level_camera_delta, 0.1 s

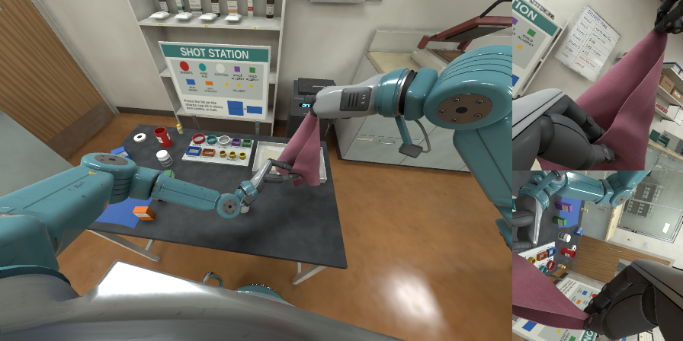R 137 207 352, -4 50 86, -100 0 -4, 0, tips 14 42 125, 21 51 126, 4 49 125. L 116 414 326, 99 13 4, -1 30 -95, 0, tips 15 -38 125, 21 -50 126, 4 -47 126. Base. Camera 608, 0 78 63, 100 0 0

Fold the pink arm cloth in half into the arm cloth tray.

R501501500499502502500t502511497i499491497m501497498 L497499502498500501501t501487496i499510497m500503498 B500500500
